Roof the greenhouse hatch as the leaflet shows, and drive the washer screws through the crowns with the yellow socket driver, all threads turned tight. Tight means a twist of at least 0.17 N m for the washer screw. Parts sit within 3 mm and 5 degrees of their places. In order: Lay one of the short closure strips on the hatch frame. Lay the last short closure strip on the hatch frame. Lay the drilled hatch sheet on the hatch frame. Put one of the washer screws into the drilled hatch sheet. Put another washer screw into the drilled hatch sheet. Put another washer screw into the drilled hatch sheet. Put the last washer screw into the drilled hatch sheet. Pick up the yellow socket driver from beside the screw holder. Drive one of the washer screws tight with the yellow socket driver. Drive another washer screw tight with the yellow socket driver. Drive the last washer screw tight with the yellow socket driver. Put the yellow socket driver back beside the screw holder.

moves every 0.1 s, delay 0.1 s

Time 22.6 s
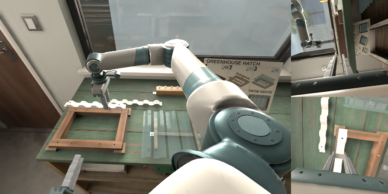C544 R446642379500600499495499400032e531564382 L427650312503500600500600500022e424651160 E455544

R502520501
R501515499
R501512499
R500510499
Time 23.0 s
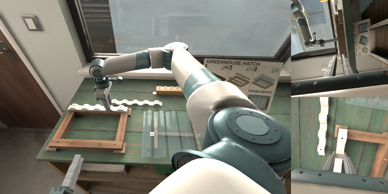C544 R447649380500600500496500400032e531567382 L427650312503500600500600500022e425651160 E455544

hold
hold
hold
hold
hold
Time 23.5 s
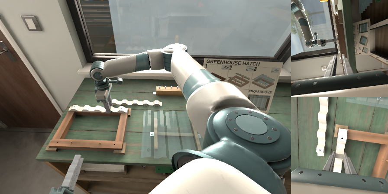C544 R447651380500600500496500400032e531568382 L427650312503500600500600500022e425651160 E455544

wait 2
R500500499500500501514
hold
R500500499
R500499499500500500500
R500493499
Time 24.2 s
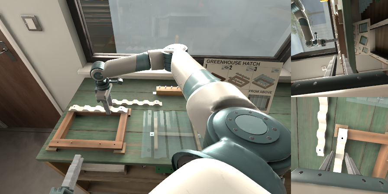C544 R447651380500600500496500400046e531568382 L427650312503500600500600500022e425651160 E455544

R500484499
R502477499
R504475501
R513478506500500500506
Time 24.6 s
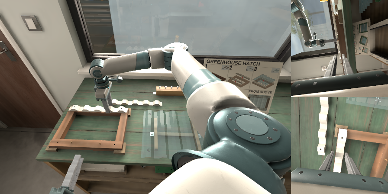C544 R447648380500600500496500400046e532567382 L427650312503500600500600500022e425651160 E455544

R524482514
R538486521
R548489527e544491500
R555491531e549490498
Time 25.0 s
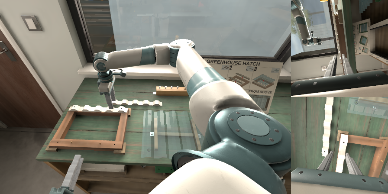C544 R452642383500600500496500400052e539564383 L427650312503500600500600500022e425651160 E455544

R557494532500499500500e549491496
R554499531
R548505527
R537511521
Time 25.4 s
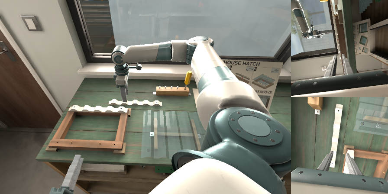C544 R472639395499600500497500400052e556561381 L427650312503500600500600500022e424651160 E455544

R523516512
R511519505
R504522501
R501518500
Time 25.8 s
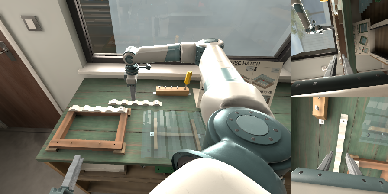C544 R482645401499600499497499400052e563562380 L427650312503500600500600500022e424651160 E455544

hold
R500503499501500500500
hold
hold
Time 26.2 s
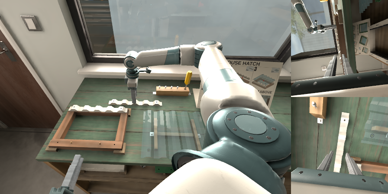C544 R482649401500600500497500400052e563564380 L427650312503500600500600500022e424651160 E455544

hold
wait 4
R501508499
R501518499
R501525498
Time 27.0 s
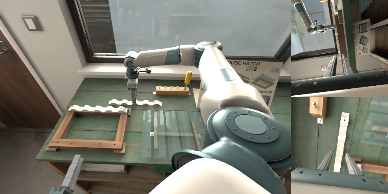C544 R482650401500600500497500400052e563564380 L427650312503500600500600500022e424651160 E455544

R501525498
R501516499
hold
R500501499
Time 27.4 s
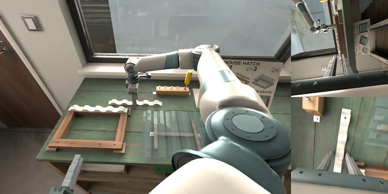C544 R483658401500600500497500400052e562568379 L427650312503500600500600500022e424651160 E455544

hold
R500499498500500500460
R500499498500500500460
R500498498500500500460
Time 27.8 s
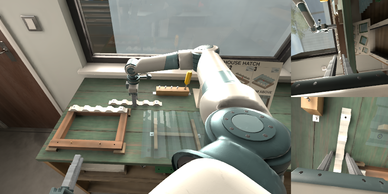C544 R483659401500600500497500400040e562568379 L427650312503500600500600500022e424651160 E455544

R500498499
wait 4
R499499499
hold
hold
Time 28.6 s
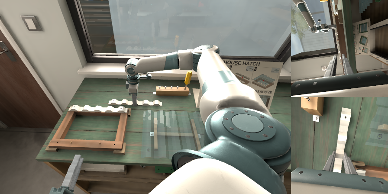C544 R483659401500600500497500400032e562568379 L427650312503500600500600500022e424651160 E455544

hold
hold
R499488499e499494501
R497477499e498489502
R488464498e491485504
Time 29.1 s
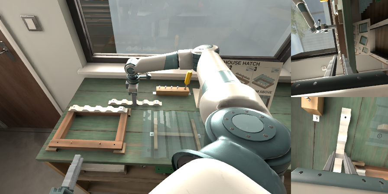C544 R483659401500600500497500400032e562568379 L427650312503500600500600500022e424651160 E455544

R478457495
R465456488
R457460480
R455470470
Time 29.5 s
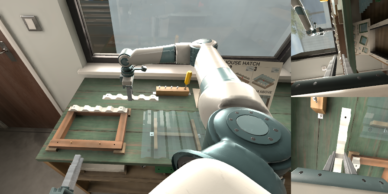C544 R474644399499600500497500400032e558563381 L427650312503500600500600500022e424651160 E455544

R455477461
R458484453e462496503
R461488449e461496502 Le499500501
R463491446
